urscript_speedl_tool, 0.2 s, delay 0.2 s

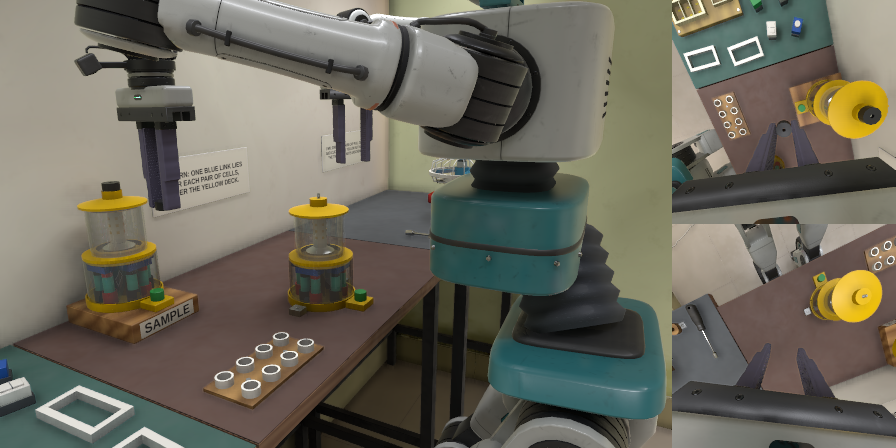R 34 121 1043, 0 100 -1, -89 -1 -46, 48. L -264 145 733, 0 100 0, -79 0 62, 27. Base. Camera 367, -1 25 97, 100 2 0

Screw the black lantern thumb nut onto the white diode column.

speedl(in_tool([-0.006, -0.015, 0.010, -0.01, 0.01, -0.06]), a=5) # right
rq_move(159) # right
speedl(in_tool([-0.212, -0.089, -0.042, 0.03, -0.01, -0.12]), a=5) # left
rq_move(209) # left
set_base([0.000, 0.000, 0.00])
